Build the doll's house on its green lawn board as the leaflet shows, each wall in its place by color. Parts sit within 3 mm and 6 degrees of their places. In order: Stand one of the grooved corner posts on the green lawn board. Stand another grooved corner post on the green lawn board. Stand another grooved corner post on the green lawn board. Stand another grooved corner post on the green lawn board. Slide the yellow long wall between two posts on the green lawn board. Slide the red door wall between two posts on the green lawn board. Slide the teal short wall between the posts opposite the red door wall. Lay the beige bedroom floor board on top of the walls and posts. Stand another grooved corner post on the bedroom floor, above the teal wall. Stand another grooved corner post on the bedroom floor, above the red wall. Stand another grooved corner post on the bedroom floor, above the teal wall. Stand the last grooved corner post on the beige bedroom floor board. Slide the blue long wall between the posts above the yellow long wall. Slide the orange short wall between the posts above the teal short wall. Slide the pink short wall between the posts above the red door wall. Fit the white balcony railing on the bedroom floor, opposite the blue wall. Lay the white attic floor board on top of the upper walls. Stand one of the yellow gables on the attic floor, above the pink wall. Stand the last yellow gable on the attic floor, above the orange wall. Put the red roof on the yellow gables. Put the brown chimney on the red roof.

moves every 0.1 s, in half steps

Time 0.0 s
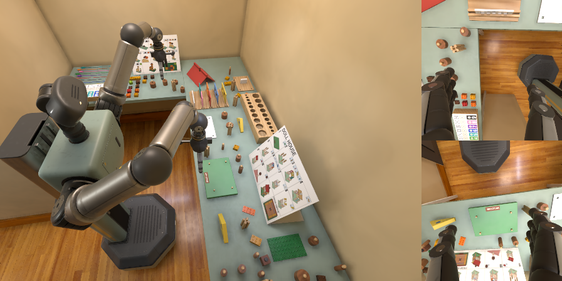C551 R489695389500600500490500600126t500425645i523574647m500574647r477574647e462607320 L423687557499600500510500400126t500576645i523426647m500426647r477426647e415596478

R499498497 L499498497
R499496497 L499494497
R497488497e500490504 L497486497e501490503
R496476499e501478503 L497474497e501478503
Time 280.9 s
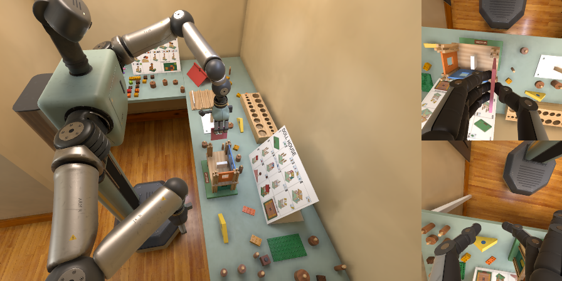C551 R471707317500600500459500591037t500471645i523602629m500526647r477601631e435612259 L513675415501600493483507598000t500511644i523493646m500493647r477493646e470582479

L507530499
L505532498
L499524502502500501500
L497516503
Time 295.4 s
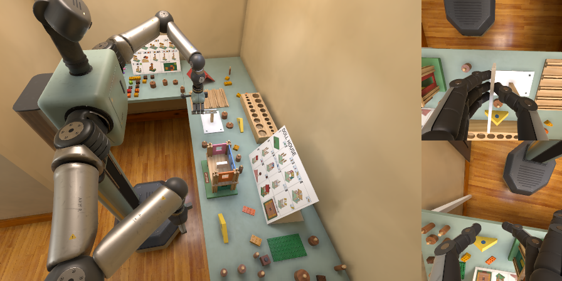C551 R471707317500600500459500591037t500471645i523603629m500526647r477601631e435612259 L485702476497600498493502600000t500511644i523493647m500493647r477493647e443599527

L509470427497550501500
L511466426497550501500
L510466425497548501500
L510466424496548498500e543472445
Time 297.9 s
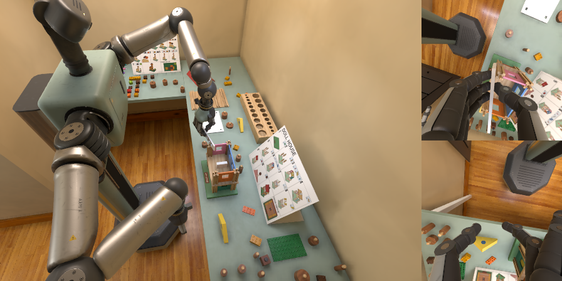C551 R471707317500600500459500591037t500471645i523603629m500526647r477601631e435612259 L495677415494600497590507542000t500511644i523493646m500493647r477493647e469581481

hold
B501502495
B504507482
B509515465
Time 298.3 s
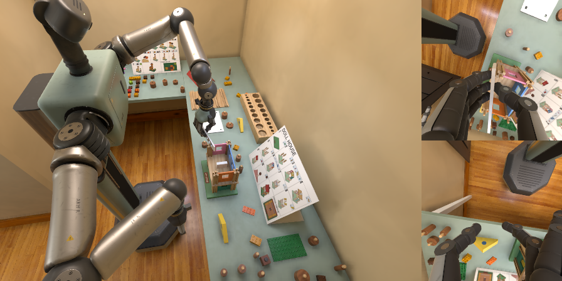C551 R471707317500600500460500592037t500471645i523602629m500526647r477601631e433612259 L495677414494600497591507541000t500511644i523493646m500493647r477493647e471581480

B513521450
B516524441
B516523442
B514521449
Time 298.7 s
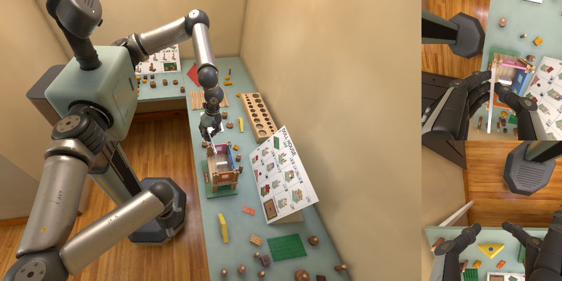C551 R461707314500600500477500597037t500471645i523603629m500526647r477601631e415612263 L502677406493600498597507525000t500511644i523493646m500493647r477493647e489581475

B510516461
B505508479
hold
hold
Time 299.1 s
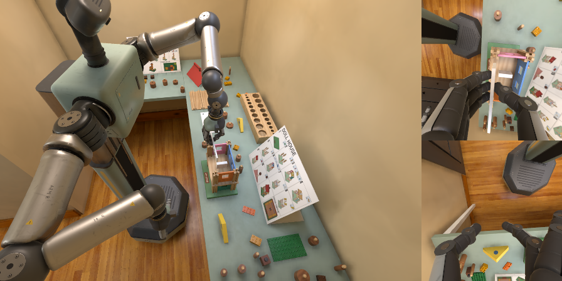C551 R456707313500600500484500599037t500471645i523602629m500526647r477601631e406613266 L504677401493600498598507518000t500511644i523493646m500493647r477493647e496581471

L498498502
hold
hold
hold
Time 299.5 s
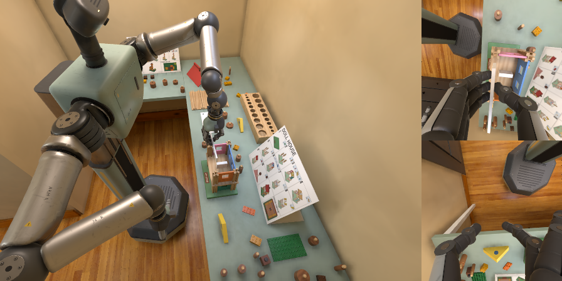C551 R456707313500600500484500599037t500471645i523603629m500526647r477601631e406612266 L504677401493600499598507518000t500511644i523493646m500493647r477493647e496581471

hold
hold
L496502501
L496520501
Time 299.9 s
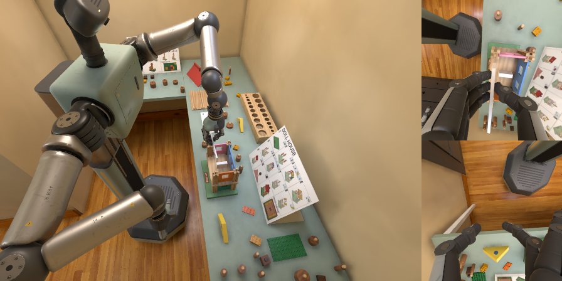C551 R456707313500600500484500599037t500471645i523602629m500526647r477601631e406612266 L504677401493600498598507518000t500511644i523493646m500493647r477493647e496581471

L496540499
L496542499500502500500
L496536499
L496524499
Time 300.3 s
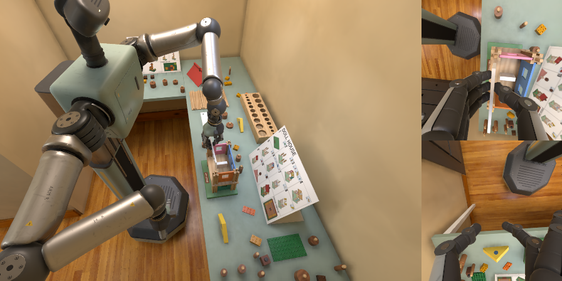C551 R456707313500600500484500599037t500471645i523602629m500526647r477601631e406612266 L504686401493600499598507517000t500511644i523493646m500493647r477493647e498586469

L496514501
L496506501
hold
hold
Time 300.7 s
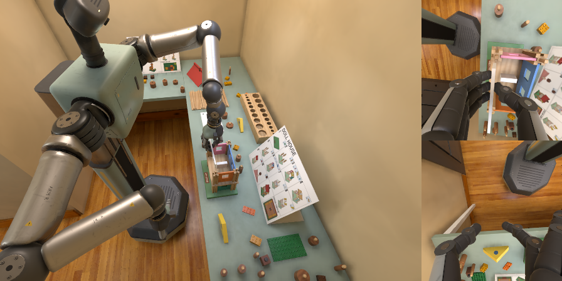C551 R456707313500600500484500599037t500471645i523602629m500526647r477601631e406612266 L503688400493600499598507517000t500511644i523493646m500493647r477493647e498588469

hold
L500512502500502500500
L500524502498504502500
L500526502
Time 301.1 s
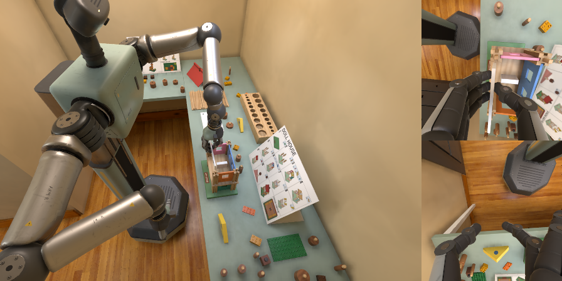C551 R456707313500600500484500599037t500471645i523602629m500526647r477601631e406612266 L503691400492600498598508515000t500511644i523493646m500493647r477493647e499590469

L499522504
L499514504
L498508502
L498502502
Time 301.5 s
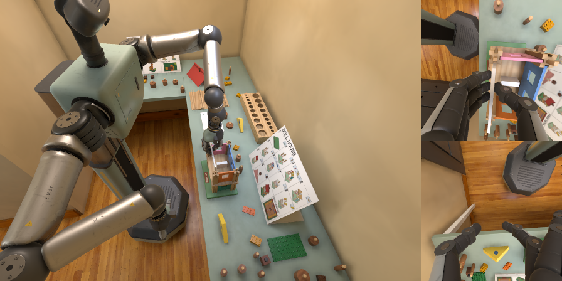C551 R456707313500600500484500599037t500471645i523602629m500526647r477601631e406612266 L504695400492600498599508515000t500511644i523493646m500493647r477493647e500592468

hold
hold
Lt500481491i500514493r500513493
hold
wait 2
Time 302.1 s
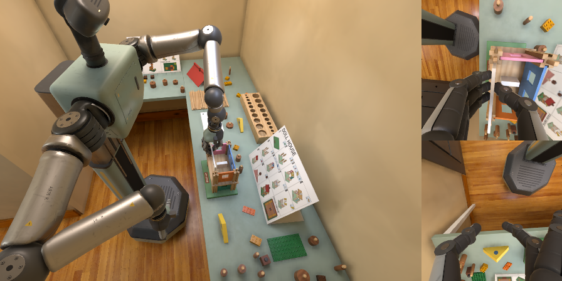C551 R456707313500600500484500599037t500471645i523602629m500526647r477601631e406612266 L504695400492600498599508515000t500511644i523493646m500493647r477494646e500592468

L498500502500500502500
L500506502
L499510504
L499510504
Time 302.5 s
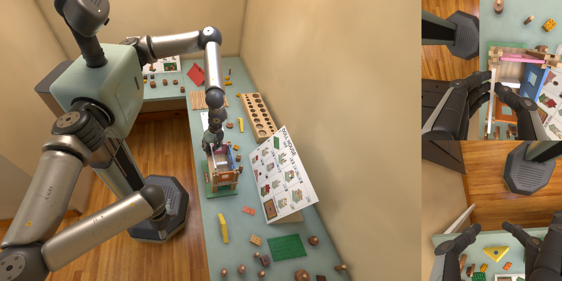C551 R456707313500600500484500599037t500471645i523602629m500526647r477601631e406612266 L504697400491600498598509515000t500511644i523493646m500493647r477494646e500593468

L498508502
L498508502
L498508502
hold
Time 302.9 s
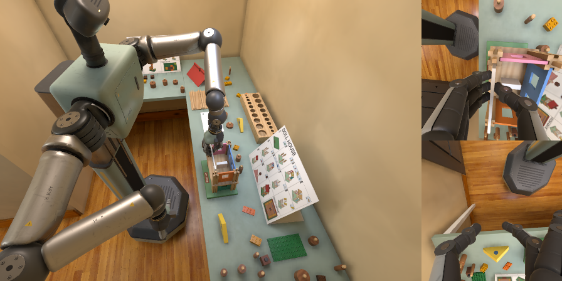C551 R456707313500600500484500599037t500471645i523602629m500526647r477601631e406612266 L504699400491600498598509515000t500511644i523493646m500493647r477494646e500594468

hold
hold
L497514504
L497532504
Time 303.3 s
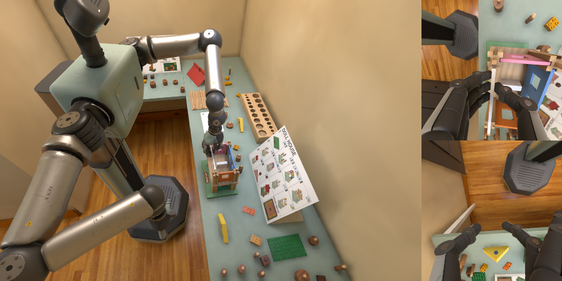C551 R456707313500600500484500599037t500471645i523603629m500526647r477601631e406612266 L504701400491600498598509515000t500511644i523493646m500493647r477494646e500595468

L498548502e503526482
L500554502
L500552502
L498544502
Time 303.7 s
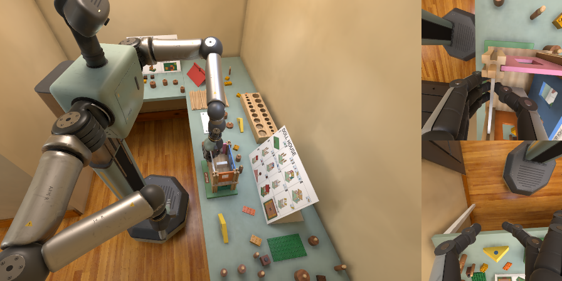C551 R456707313500600500484500599037t500471645i523602629m500526647r477601631e406612266 L504713400491600498598509515000t500511644i523493646m500493647r477494646e501602465

L497534504
L498526502
L498514502
hold
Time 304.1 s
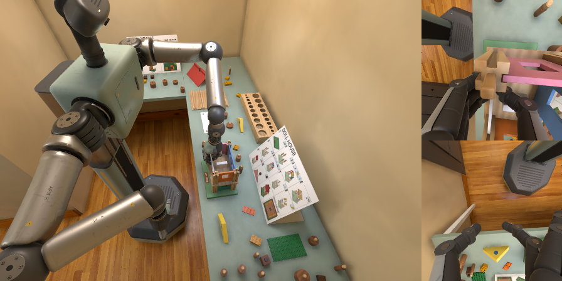C551 R456707313500600500484500599037t500471645i523602629m500526647r477601631e406612266 L504717400491600498598509515000t500511644i523493646m500493647r477494646e501606464

hold
hold
L500502502
L500506502
L498508502500500502500
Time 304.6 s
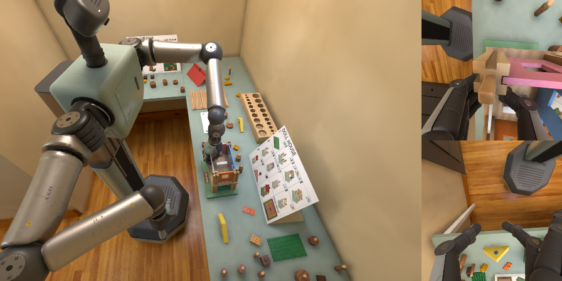C551 R456707313500600500484500599037t500471645i523603629m500526647r477601631e406612266 L504718400491600498598509515000t500511644i523493646m500493647r477494646e501607464

L498506502
L498506502
L498498502
hold
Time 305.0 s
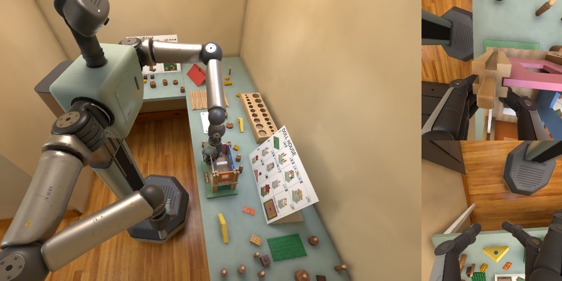C551 R456707313500600500484500599037t500471645i523602629m500526647r477601631e406612266 L504719400490600498598510515000t500511644i523493646m500493647r477494646e501607464

hold
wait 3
Lt500482491i500513493m500514493r500512494
Lt500491496i500506497m500507497r500506497
Lt500501500i500500501m500500501r500500501
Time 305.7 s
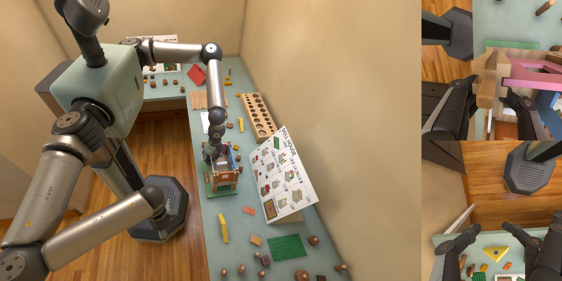C551 R456707313500600500484500599037t500471645i523602629m500526647r477601631e406612266 L504719400490600498598510515000t500511644i523493646m500493647r477494646e501607464

Li500499500m500499500r500499500
L499500504
L499500504t500501500i500499499m500499499r500499499
Li500499500
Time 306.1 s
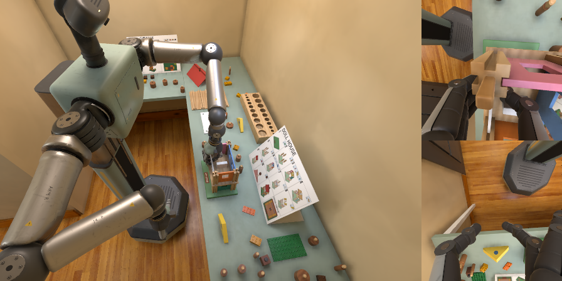C551 R456707313500600500484500599037t500471645i523602629m500526647r477601631e406612266 L504719400490600498598510515004t500513645i523491646m500491647r477491647e501607464

Lt500505500i500494500m500494500r500494500
Lt500508500i500492500m500491500r500492500
Lt500506500m500493500
L498498502t500502500
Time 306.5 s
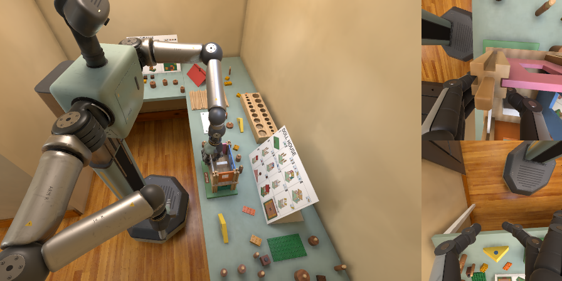C551 R456707313500600500484500599037t500471645i523602629m500526647r477601631e406612266 L504719401490600498598510515017t500519645i523484646m500484647r477485647e501607464

hold
Lt500499500
L498488502
L498470502
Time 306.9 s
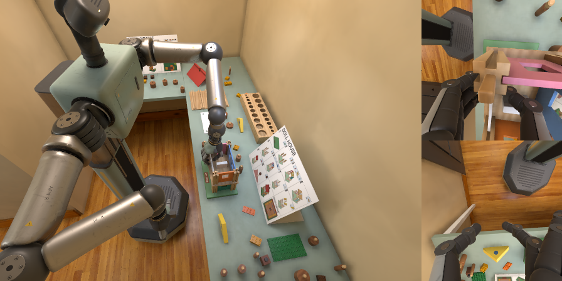C551 R456707313500600500484500599037t500471645i523602629m500526647r477601631e406612266 L504717400490600498598510515018t500519645i523483646m500483647r477483647e501607464

L497464504501500494500
L496468501502500486500
L496482501503500484500
L498498502502500490500
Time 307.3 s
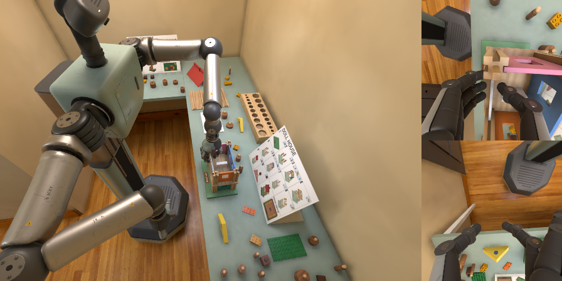C551 R456707313500600500484500599037t500471645i523603629m500526647r477601631e406612266 L504712400498600500599502515018t500519645i523483646m500483647r477483647e501602464

L498506502501500496500
hold
hold
hold
hold
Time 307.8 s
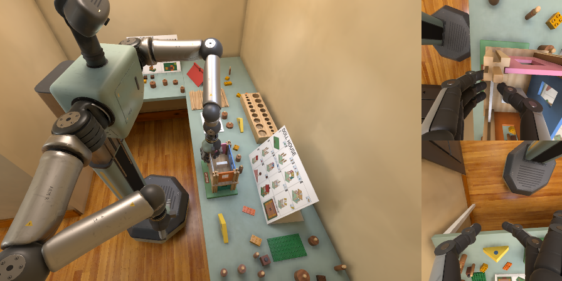C551 R456707313500600500484500599037t500471645i523602629m500526647r477601631e406612266 L504713400500600500599500515018t500519645i523483646m500483647r477483647e501602464

Lt500503502i500494502m500496501r500494502
Lt500518505i500476505m500482504r500476505
Lt500534505i500446500m500462504r500446500
Lt500548500i500429485m500452499r500429485
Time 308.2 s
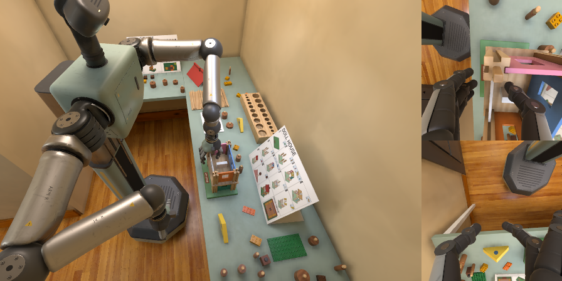C551 R456707313500600500484500599037t500471645i523602629m500526647r477601631e406612266 L504713400500600500599500515066t500540650i523445651m500457652r477446651e501602464

Lt500542495i500441479m500461495r500441479
Lt500529494
Li500486490r500485489
Li500495495
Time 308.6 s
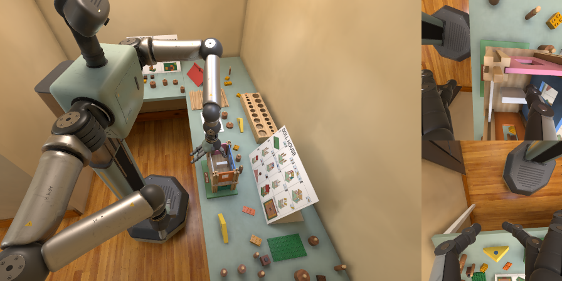C551 R456707313500600500484500599037t500471645i523603629m500526647r477601631e406612266 L504713400500600500599500515126t500573646i523400631m500428647r477400632e501602464

Lt500502499m500500499
L499480504t500497499m500504500
L499452504t500493500m500507500
L497422506t500491499m500509500
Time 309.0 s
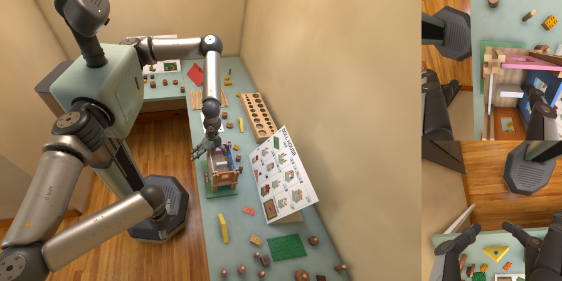C551 R456707313500600500484500599037t500471645i523602629m500526647r477601631e406612266 L504708400500600500599500515123t500572645i523402633m500431647r477398629e501599465

L496402510500498498500t500490500m500510500
L498402534500488498500t500491500m500510500e487436540
L499420567500474500500t500492500m500511500e485446568
L502454598500462502500t500493500m500511500
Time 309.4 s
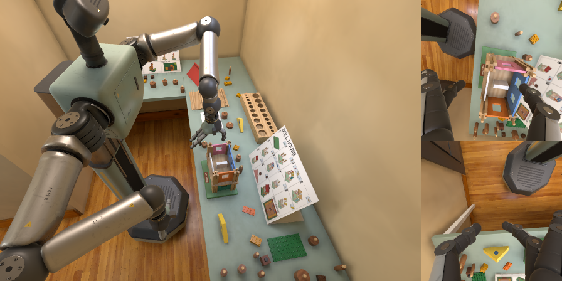C551 R456708313500600500484500599037t500471645i523602629m500526647r477601631e406612266 L504687410501600500596499528096t500560646i523402633m500446647r477397629e498587475

L503490614500456502500t500494499m500511500
L503514620500454500500t500493499m500511500
L502522622500450500500t500493499m500512500
L503522620500446500500t500492500m500512500e465520604
